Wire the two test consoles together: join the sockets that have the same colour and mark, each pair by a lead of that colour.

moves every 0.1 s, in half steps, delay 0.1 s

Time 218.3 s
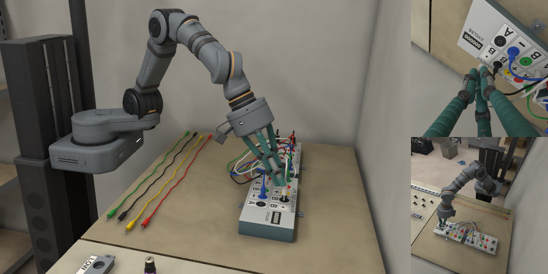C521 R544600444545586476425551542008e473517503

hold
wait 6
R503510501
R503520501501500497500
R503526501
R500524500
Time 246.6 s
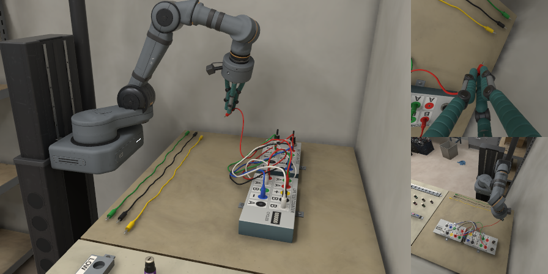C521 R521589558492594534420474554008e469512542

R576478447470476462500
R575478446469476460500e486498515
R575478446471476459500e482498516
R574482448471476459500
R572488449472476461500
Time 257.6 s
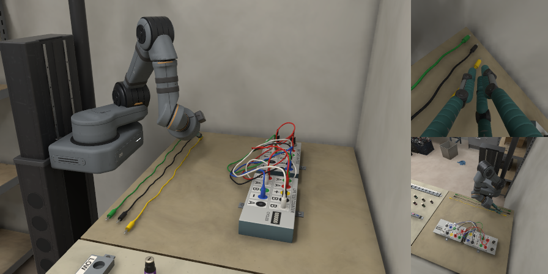C521 R490615564523550584513413548014e462522516

hold
hold
hold
R503506510
R505512520
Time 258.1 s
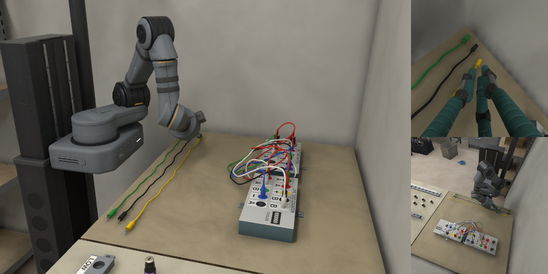C521 R490616564523550583513414549014e462522516

R505520532500498500500e507516519
R508526537e511524522
R507524531
R505518520
R504510514500500500500
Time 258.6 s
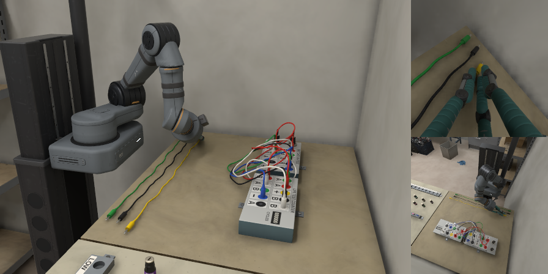C521 R492621572522550584513413548014e466527520

R503504512
R502504508
R501504502500500500486
R500504500
R501504502
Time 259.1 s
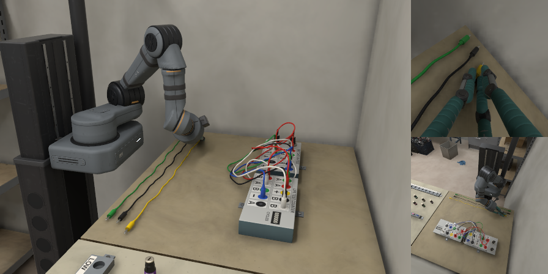C521 R492623574522550584513413548012e467528521

hold
hold
hold
hold
hold
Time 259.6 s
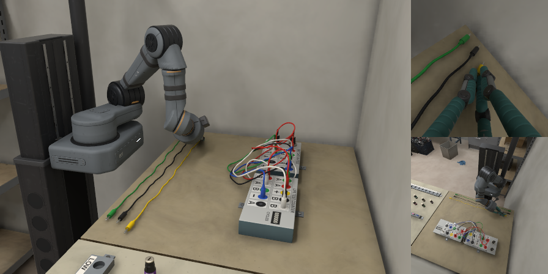C521 R492623574522550584513413548009e467528521

hold
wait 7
R498488501496498498500
R498472501490494495500
R500446500482486490500e450442565
R505424497475478485500
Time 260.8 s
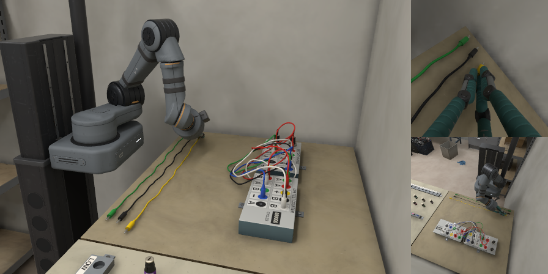C521 R492619574520554582509416553008e465524524

R512412486468474482500
R520414474464470479500
R531426458463468478500
R540438446463468478500
R550454432463470478500
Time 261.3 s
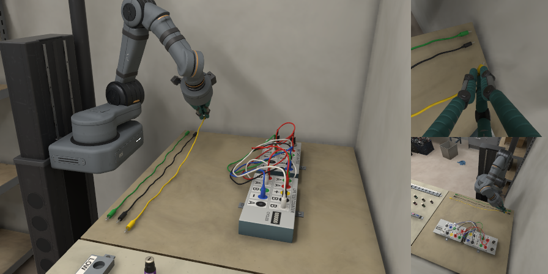C521 R497597567513576564477439576008e447509545

R558466423463470478500
R563474415463470478500
R565480410461470477500
R565480410461470477500
R565480410461470477500
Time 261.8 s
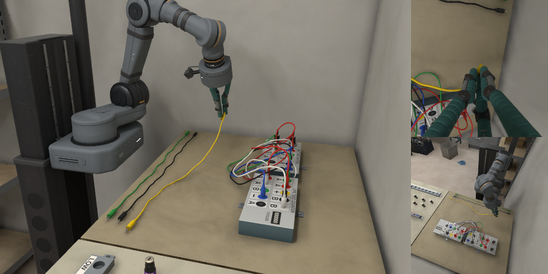C521 R513589545515592537445476580008e451508545

R564480408462470476500
R564480408462470476500
R564480408459470475500
R565482410459470475500
R565484410461468477500
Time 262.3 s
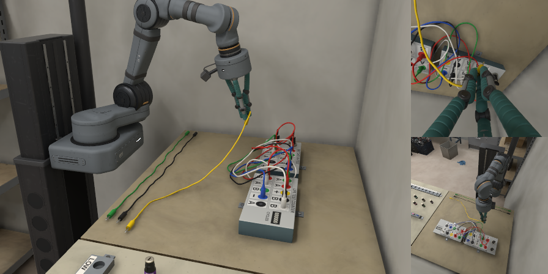C521 R531583520528596509423517561008e457509541

R561488412461470477500e511512491
R551504425463472478500
R537520445467476480500
R521528469475482485500
R508528486485490490500
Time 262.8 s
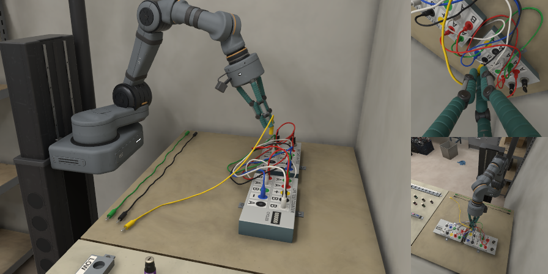C521 R544584501546588489417547529008e460512538

R501518497
R498508501
R498504501500500500500
hold
hold
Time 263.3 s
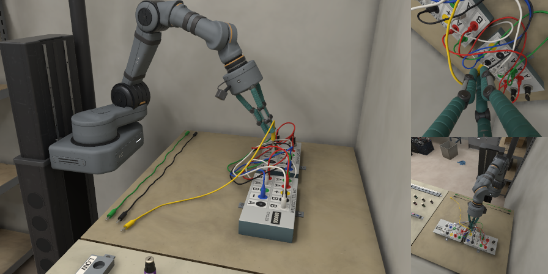C521 R545587500549586486418551525008e459512539

hold
hold
hold
hold
hold
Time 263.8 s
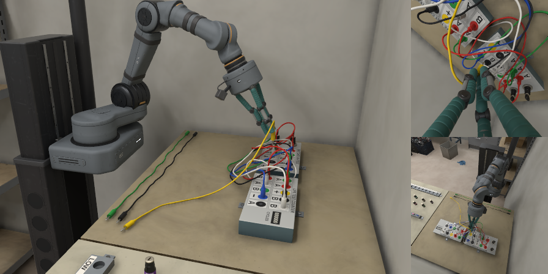C521 R545587500549586486418551525008e459512539

hold
hold
hold
hold
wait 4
R499510503498500501500
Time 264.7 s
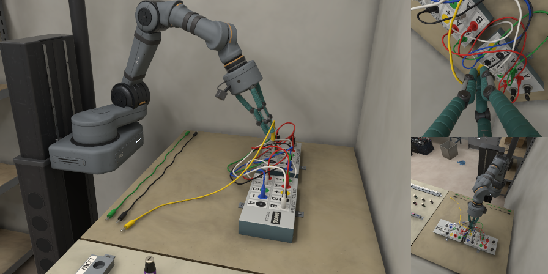C521 R545587500549586486418551525008e459512539

R497522507
R497542507498500501500
R497554502
R499548498
R500532500
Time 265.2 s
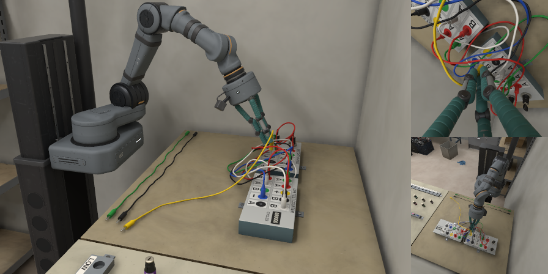C521 R544597501548586485417550524008e460513539

R498514501
R498504501
hold
hold
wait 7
R505510504
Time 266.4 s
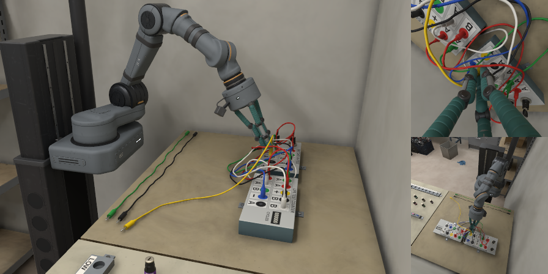C521 R544600501548586485417550524008e461514539

R507520508501500502500
R505524504
R501520497
R497512490
R497504488
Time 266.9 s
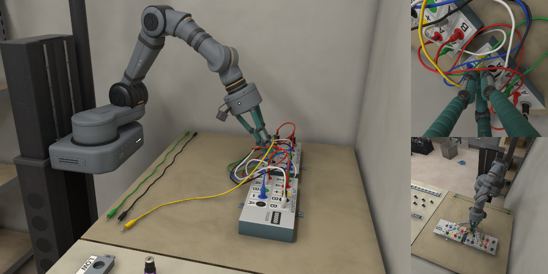C521 R545604502547587485417550524008e463515538

R498504492
R499506498
R500508500
R500508500
R500506500
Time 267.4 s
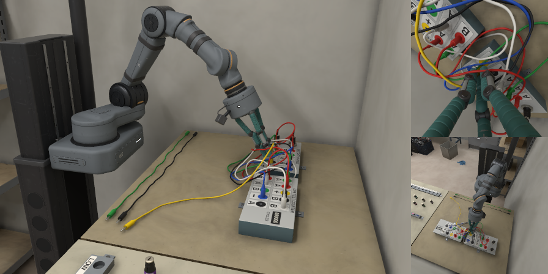C521 R545606500548587485417550524008e464516537

hold
R500504500
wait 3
R500510500
R500516500
R500522500
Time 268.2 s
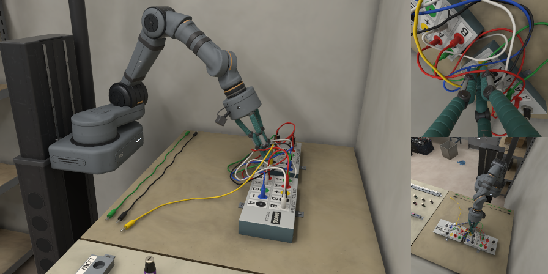C521 R545607500548587485417550524008e464516537

R500524500
R500528500
R500526500
R500526500500500504500
hold
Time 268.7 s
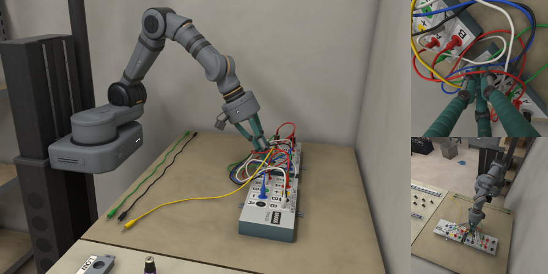C521 R545609500550585485418552524008e464517536

R501520502
R500512500
R500506500
R500500500
R500498500
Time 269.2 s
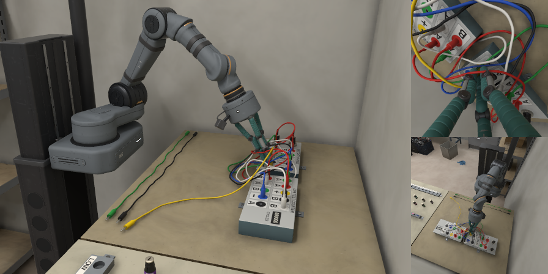C521 R545609500548586485417551524008e464517537

hold
hold
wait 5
R500498500500500500510
R500498500500500500506
hold
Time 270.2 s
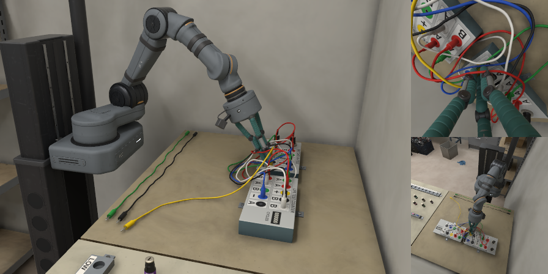C521 R545609500547587485416549524009e465517536

hold
hold
hold
hold
R495490503
R486474504
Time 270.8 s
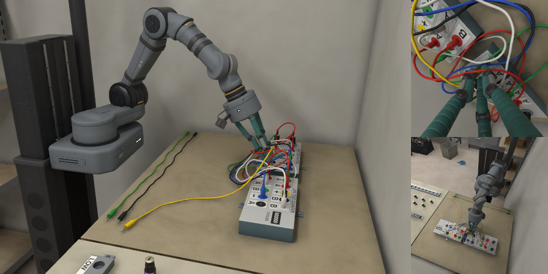C521 R544609500547587485416549524014e465517536

R472450503499498503500
R458436497498494508500
R441444480490486522500
R426458458485476537500
R419470446485472544500
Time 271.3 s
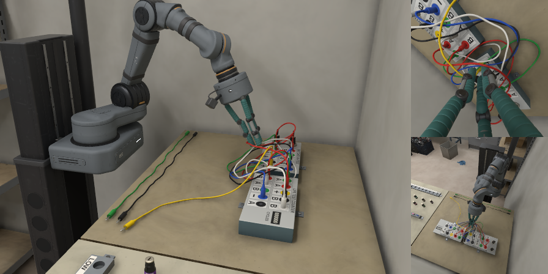C521 R533595498539591484410541515014e457511539

R417476443484472547500
R418478445482472548500
R418482445481470546500
R418488445481470546500
R419494446482472548500
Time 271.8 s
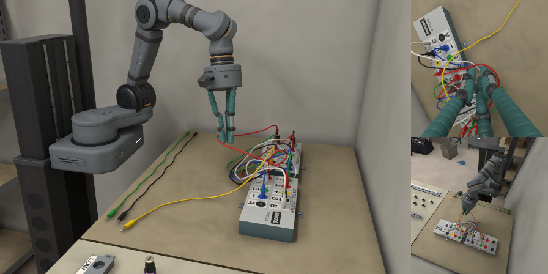C521 R511589483505597474401501484013e459510535

R419502446482472548500
R416512446482472548500e511512498
R400516443481474549497
R377518431477476551500
R480490491499502498500 B500500500
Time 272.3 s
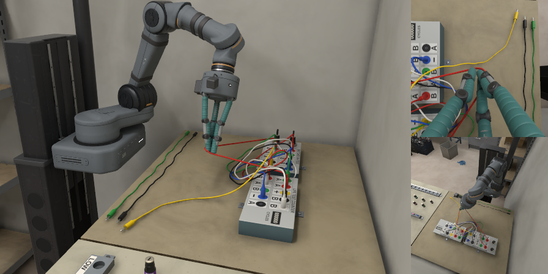C521 R501592476484591460414468461014e462512535

R477496488501502502495
hold
hold
R470496485
R471496487
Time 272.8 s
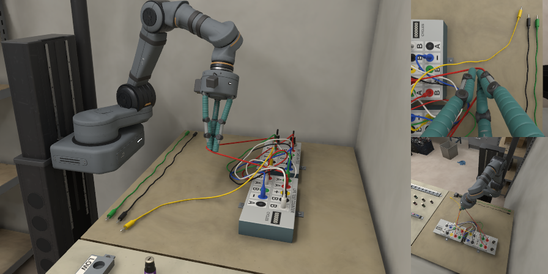C521 R502592476487591462414470459014e462511535

R474496488
R476496487
R477496488
R478496490
R479496489
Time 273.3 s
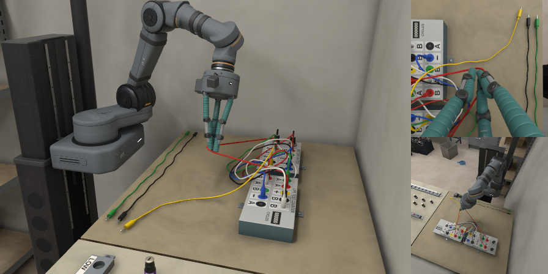C521 R502592476486591462414470459014e462512535

R479496489
R482496490
R483496491
R483498491
R491496493
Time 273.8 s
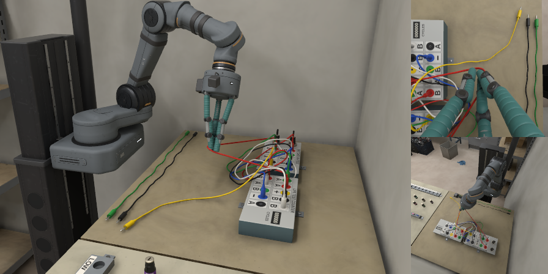C521 R503592476486591461414469460014e463512534

R501494497
R514490503
R527484510
R529468517
R524450525
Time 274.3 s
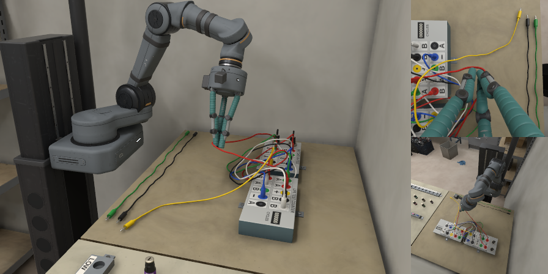C521 R507589477483591461414468461014e467513533

R516440527499500498507
R512440528
R509450523
R508466516
R505482509
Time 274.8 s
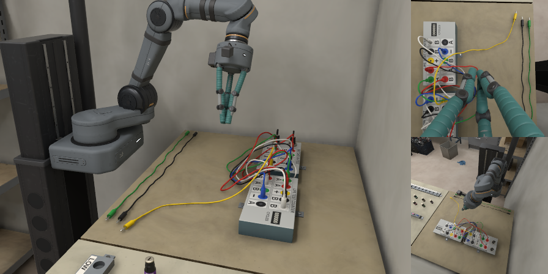C521 R511574484484590460414468461014e468512535

hold
hold
hold
R489504493499498505528
R476510484496496509500
R455518468493490516500
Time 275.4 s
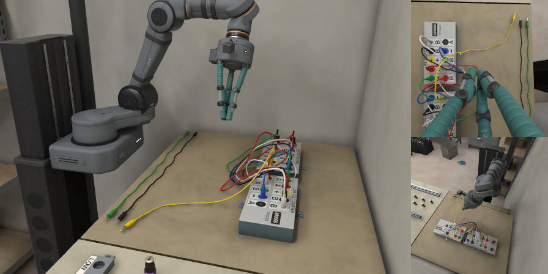C521 R510573484483590460414466461017e468512535

R437524456488486523500
R423534446487482529500
R417544443486482534473
R417550443486482534500
R419556443486482532500
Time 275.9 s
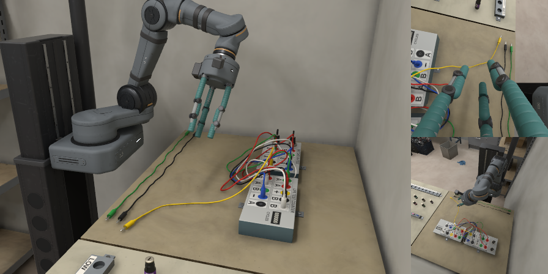C521 R493581472470580448430444455045e464511536

R421564447485482530500
R425572449485482530500
R429578452487484529500e520528474
R433580454489484525500e525540464
R441578461490486522500
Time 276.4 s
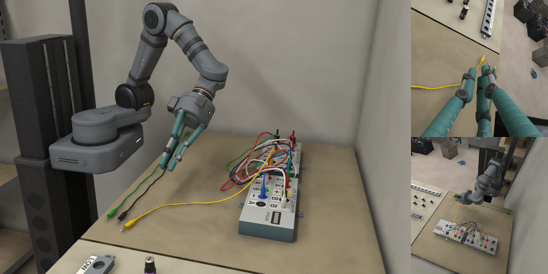C521 R472599457459562433457422454014e466514531

R452570466491488520500
R467552476494492513500
R479532485497494507500
R490514495498496504500
hold
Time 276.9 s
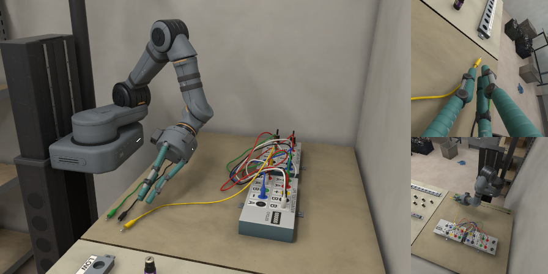C521 R460615449457551425474414457014e472525521

hold
hold
R497506490502502499500
R492514479
R487522466500502500500
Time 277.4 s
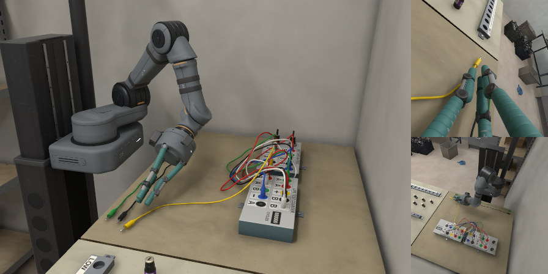C521 R459616449457550425475413457014e472526520

R485526463500502500500
R487524470500502500500
R491520482
R493510488
R494504490
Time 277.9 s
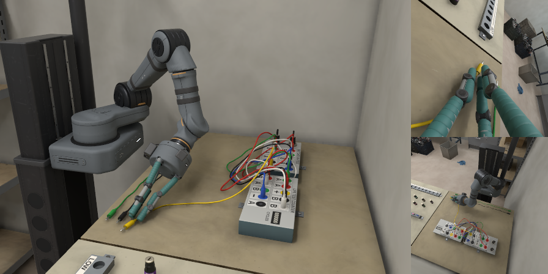C521 R456622441455550426474413457014e473531512

R496504493
R498506497500500500486
hold
hold
hold
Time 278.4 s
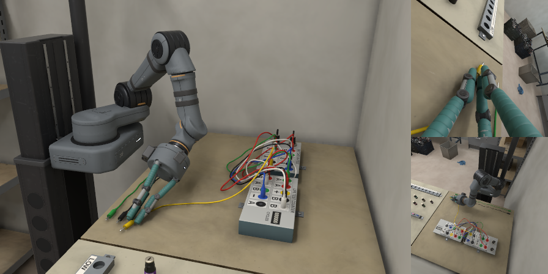C521 R455623439455550426474413457011e473531510

hold
hold
hold
hold
hold
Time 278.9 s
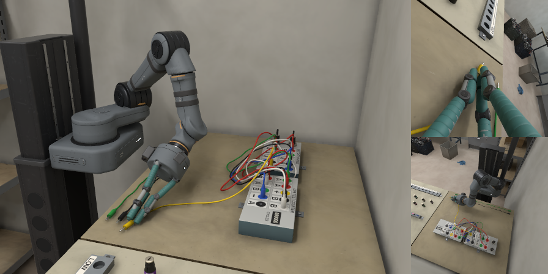C521 R455623439455550426474413457009e473532510

hold
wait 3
R499490498501502495500
R499472498503508489500
R500444500507514480500
R505420501509520472500
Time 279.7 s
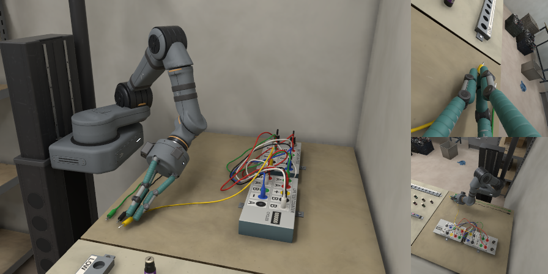C521 R455619439455554428467416457008e471528511

R515408502511526463500
R534410505513530460500
R556424511514530457500
R572440515513530455500
R588454519513530455500
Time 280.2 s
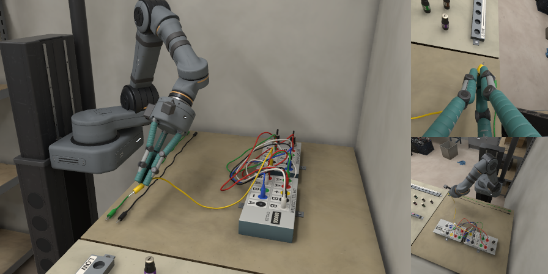C521 R464597441463576446430439463008e460511521

R605468523514530457500
R610478525514528457500e520508483
R613480525514528457500e522512482
R612480528514528457500
R612482528514528457500
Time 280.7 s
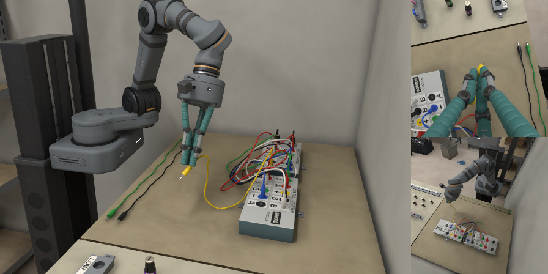C521 R492588447485592463405476481008e464511518

R613482525514528457500
R613482525513528455500
R614482527513528455500
R614482530513528455500
R615484529514530457500
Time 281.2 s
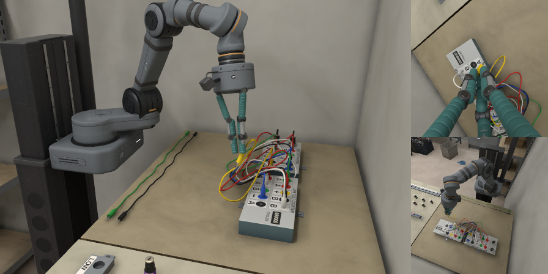C521 R522583454514596475402516507008e469513514

R612488528514528457500
R596504524512526458500e508514514
R572520520510526462500
R543528514507518473500
R519530508506510483500
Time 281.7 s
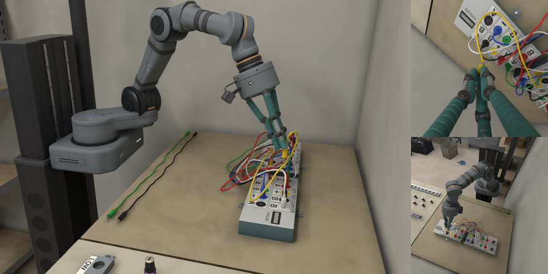C521 R547583460541588478418547533008e473516515

R504522502504506491500
hold
hold
hold
hold
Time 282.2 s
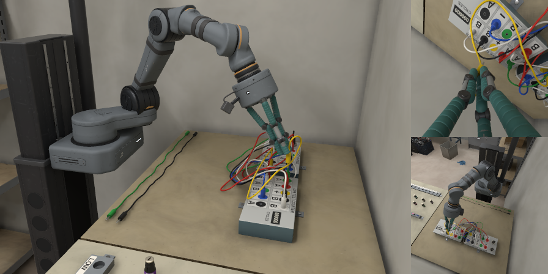C521 R548587460546586478422551537008e471517517

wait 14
R503502501
R508508509
R512518516
R509542515
R504560507
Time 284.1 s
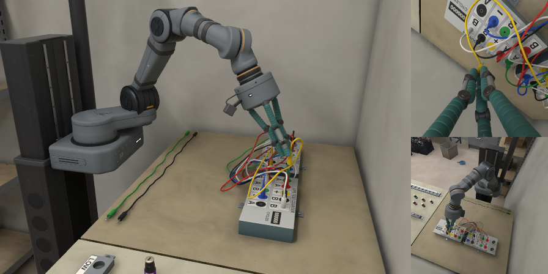C521 R550590463545586478422551537008e472517517

R501556502
R500536500
R500518500
hold
R500500500
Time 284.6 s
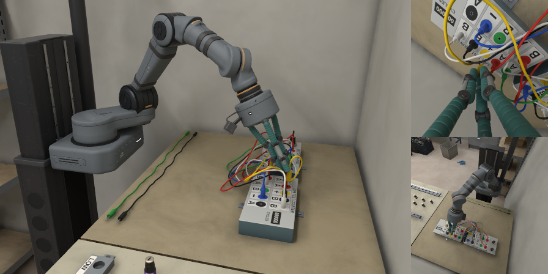C521 R550600463545586478422551537008e474520517

hold
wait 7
R500510500
R497518499501500502500
R495520496
R493516492
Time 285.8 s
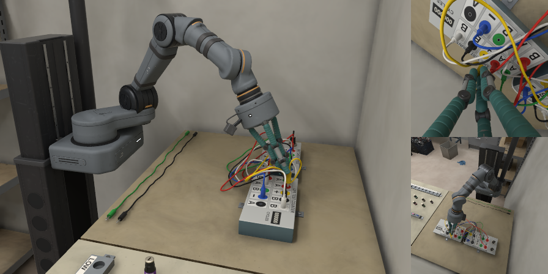C521 R550602463545587478422550537008e474520516

R492510491
R493504492
R497506495
R499510498
R500512500
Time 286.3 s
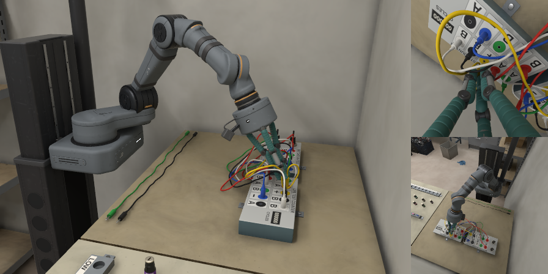C521 R548605461545587478422550537008e474521515

R500510500
hold
R500506500
hold
hold
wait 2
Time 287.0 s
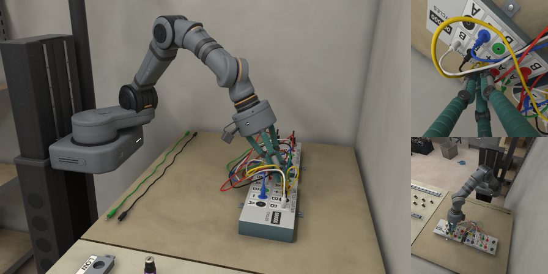C521 R548606461545586478422550537008e474521515

R500512500
R500518500
R500526500
R500530500
R498532501
R500536500
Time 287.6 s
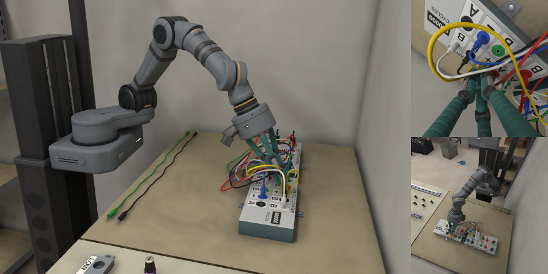C521 R548608461546586477423552537008e475522515

hold
hold
R501524502
R501518502
R500510500
